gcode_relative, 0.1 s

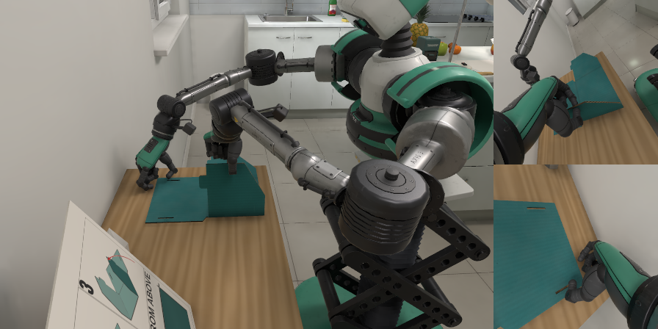R 635 -89 4, -14 -12 -98, 76 62 -18, 27, tips 16 17 106, 16 76 107, 6 44 75, -10 40 66, -21 39 60. L 441 64 129, 1 0 -100, -15 99 0, 0, tips 17 -33 107, 20 -48 104, 7 -45 62, -10 -43 56, -22 -42 50. Base. Camera 454 824 555, -6 -88 -48, -100 6 1

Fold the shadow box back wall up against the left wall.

T1 G91 G1 X0.0 Y-0.1 Z-0.6 A0.0 B0.0 C0.0 S27.3
